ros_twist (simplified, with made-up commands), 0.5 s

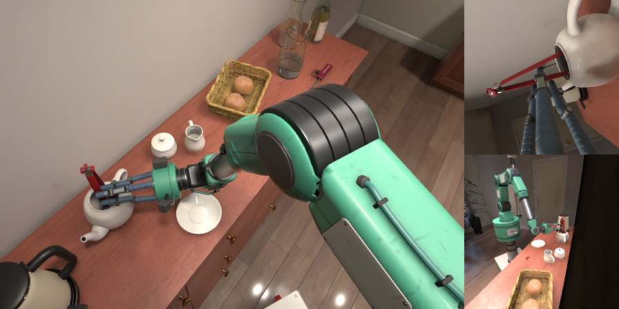R 671 316 169, 25 97 -7, 37 -17 -91, 30. Camera 210 218 930, 47 -30 -83, -46 -89 6

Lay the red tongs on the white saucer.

twist: {linear: {x: 0.004, y: 0.013, z: -0.001}, angular: {x: 0.00, y: 0.00, z: 0.00}}
gripper: {position: 0.030}
